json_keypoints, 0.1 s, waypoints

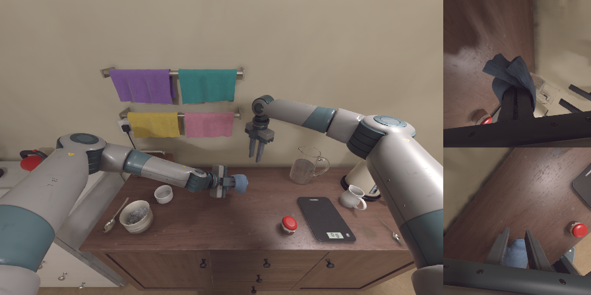R 711 -163 345, 0 0 -100, -82 -57 0, 35. L 635 -88 251, 44 -71 -54, 72 -8 69, 3. Base. Head 0 35. Camera 145 0 802, 82 0 -58, 0 -100 0
{"right": {"points": [711.0, -162.9, 464.9, 733.6, -147.4, 344.9, 688.6, -178.3, 344.9]}, "left": {"points": [582.2, -2.8, 315.6, 643.8, -89.3, 258.6, 627.1, -87.4, 242.5]}, "base": [0.0, 0.0, 0.000], "head": [0.000, 0.610]}

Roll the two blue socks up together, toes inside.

{"right": {"points": [710.2, -176.3, 461.8, 732.5, -161.1, 341.7, 688.4, -193.2, 341.9]}, "left": {"points": [584.4, -17.6, 315.4, 645.2, -105.1, 258.8, 629.9, -100.2, 240.2]}, "base": [0.8, -0.7, 0.000], "head": [-0.002, 0.610]}
